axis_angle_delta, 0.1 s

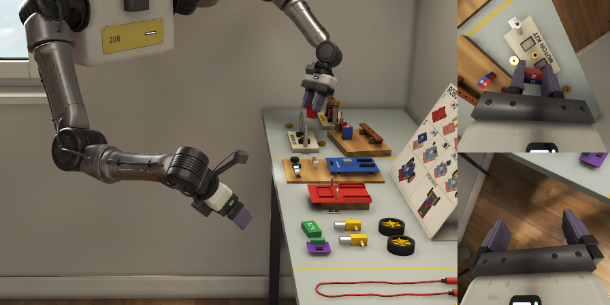R 596 -153 906, 6 66 -74, 99 -15 -5, 94. L 295 535 941, 1 -47 -88, -100 -2 0, 29. Base. Camera 1554 -1152 1557, -65 68 -35, 72 69 0

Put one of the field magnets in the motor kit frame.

right position: 0.0 0.0 0.0
left position: -0.7 -0.2 -0.5; rotation: 0.00 0.00 1.00 9.5; gripper: 0.0
base: 0.0 0.0 0.0
